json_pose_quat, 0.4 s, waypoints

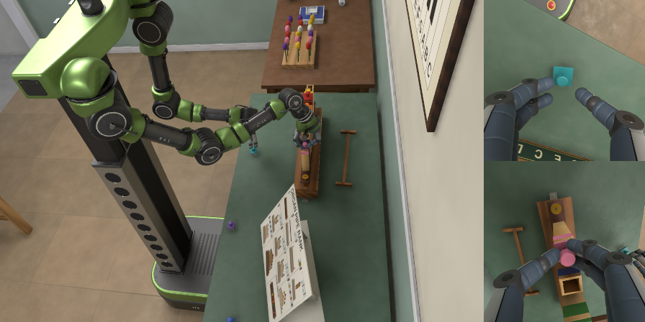R 592 122 269, -11 -1 -99, -99 5 11, 7, tips 0 -13 145, 12 11 146, -12 13 146. L 327 301 80, 0 0 -100, -35 94 0, 26, tips 0 22 146, 12 -21 146, -12 -21 147. Base. Camera 695 -962 1481, -21 62 -76, 98 16 -14
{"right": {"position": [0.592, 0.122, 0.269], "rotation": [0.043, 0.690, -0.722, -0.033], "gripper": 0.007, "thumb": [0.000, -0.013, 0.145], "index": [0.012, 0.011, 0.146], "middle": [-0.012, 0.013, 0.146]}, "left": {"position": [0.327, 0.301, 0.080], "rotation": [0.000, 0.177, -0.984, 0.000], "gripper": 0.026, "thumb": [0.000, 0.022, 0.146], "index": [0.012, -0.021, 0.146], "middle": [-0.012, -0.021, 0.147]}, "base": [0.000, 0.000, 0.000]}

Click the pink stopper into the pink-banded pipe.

{"right": {"position": [0.592, 0.121, 0.253], "gripper": 0.000, "thumb": [0.000, -0.005, 0.142], "index": [0.012, 0.005, 0.144], "middle": [-0.012, 0.008, 0.144]}, "left": {"position": [0.327, 0.301, 0.081], "thumb": [0.000, 0.023, 0.146], "index": [0.012, -0.021, 0.147]}}
